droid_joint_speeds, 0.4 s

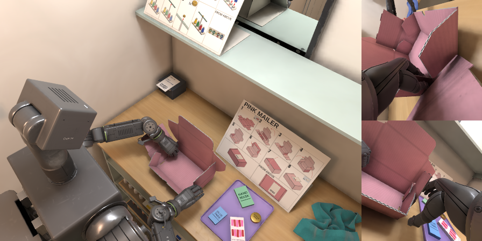R joints 7 32 -67 111 -52 -64 96, 411 -70 938, 54 10 -83, 84 -8 54, 71, tips 13 -2 104, 17 82 105, 4 81 105, -10 82 102, -23 82 89. L joints 18 28 -30 77 66 -55 -85, 506 169 872, 32 3 -95, -8 100 0, 0, tips 13 -33 104, 18 -43 105, 4 -44 105, -10 -43 102, -24 -41 92. Torso joints 903. Base. Camera 31 -453 2052, 42 49 -77, 76 -65 0

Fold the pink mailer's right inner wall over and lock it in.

[-0.02, -0.10, -0.02, -0.18, -0.27, -0.07, 0.17, 0.12, 0.000, 0.000, 0.000, 0.000, 0.000, 0.000, 0.000, 0.000, 0.000, 0.000, 0.000, 0.000, 0.000, 0.000, 0.000, 0.00, 0.00, 0.00, -0.01, 0.00, 0.00, -0.01, 1.00, 0.000, -0.006, -0.006, 0.002, -0.016, 0.014, 0.000, 0.011, -0.008, 0.000, 0.008, -0.004, 0.002, -0.005, 0.000, -0.002, 0.000, 0.000, 0.000]
